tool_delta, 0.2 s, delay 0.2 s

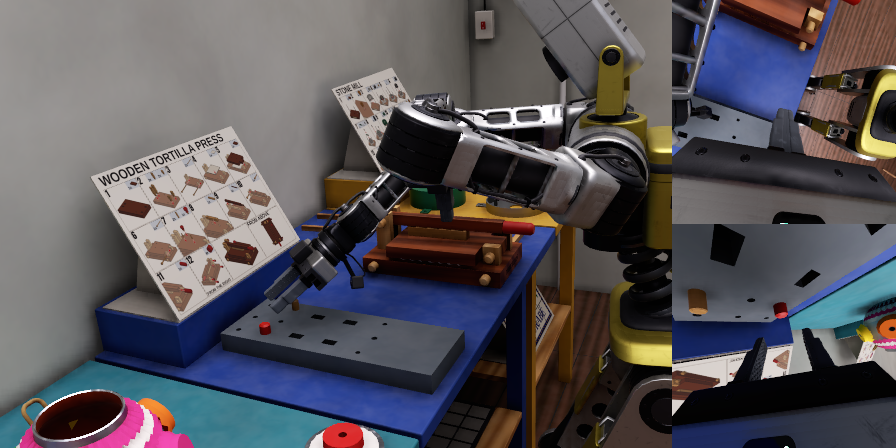R -162 544 1184, -79 57 -23, 28 0 -96, 50. L 162 409 1191, 12 94 32, 94 0 -35, 0. Base. Camera 643, -3 33 95, 100 9 0

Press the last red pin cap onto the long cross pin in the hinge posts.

R518501535 B500500500
